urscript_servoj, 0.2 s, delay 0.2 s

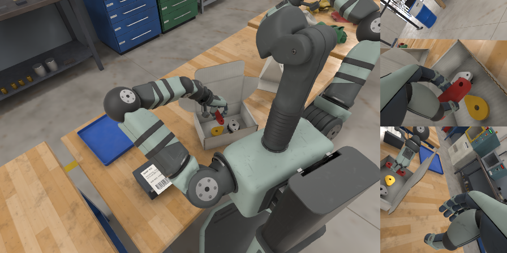R joints 170 38 27 76 60 -74 -106, 438 -308 364, -1 0 -100, 50 86 0, 44, tips 12 12 105, 18 68 105, 3 68 105, -11 68 102. L joints 132 26 60 121 22 -21 -73, 364 -28 121, 0 -1 -100, 3 100 -1, 20, tips 12 -22 104, 21 -53 105, 10 -55 106, -8 -36 47. Torso joints 617. Base. Camera -174 327 814, 60 -25 -76, -45 -89 -7
servoj([2.9628, 0.6666, 0.4760, 1.3249, 1.0437, -1.2893, -1.8509]) # right
rq_move(116) # right
set_thumb([0.012, 0.012, 0.105]) # right
set_index([0.018, 0.068, 0.105]) # right
set_middle([0.003, 0.068, 0.105]) # right
set_ring([-0.011, 0.068, 0.102]) # right
servoj([2.3024, 0.4466, 1.0529, 2.1054, 0.3848, -0.3682, -1.2733]) # left
rq_move(192) # left
set_thumb([0.012, -0.022, 0.104]) # left
set_index([0.021, -0.053, 0.105]) # left
set_middle([0.010, -0.055, 0.106]) # left
set_ring([-0.008, -0.036, 0.047]) # left
set_torso([0.617])
set_base([0.000, 0.000, 0.0000])

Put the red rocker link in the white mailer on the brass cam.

rq_move(115) # right
set_thumb([0.012, 0.011, 0.105]) # right
servoj([2.1842, 0.4051, 0.9746, 2.1195, 0.3361, -0.2245, -1.3568]) # left
rq_move(240) # left
set_thumb([0.021, -0.060, 0.085]) # left
set_index([0.017, -0.036, 0.098]) # left
set_middle([0.004, -0.034, 0.095]) # left
